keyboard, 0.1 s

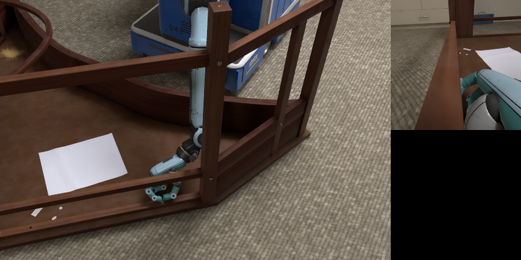R -84 1243 858, -3 81 -58, -100 0 5, 0, tips 19 45 127, 29 64 130, 8 53 74, -12 51 67, -26 50 60. Camera 1287, 2 72 69, 100 -2 0

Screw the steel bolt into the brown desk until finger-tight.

> thumb 1 1 0 index 0 -2 -2
